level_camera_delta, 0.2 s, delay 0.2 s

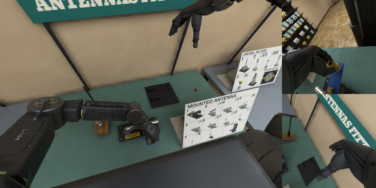R 140 191 361, -1 100 0, -63 0 78, 81, tips 13 -10 103, 18 89 104, 3 90 105, -11 90 102, -24 88 86. L 47 587 131, 0 100 -5, -87 2 50, 13, tips 13 -24 104, 19 -51 106, 5 -49 105, -9 -36 47, -18 -35 43. Base. Head -14 55. Camera 709, 0 82 57, 100 0 0

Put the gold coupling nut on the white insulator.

R499500500t500500500 L499501498499578499487t502486496i498513495m500505498r500500500l500500501 B500500500
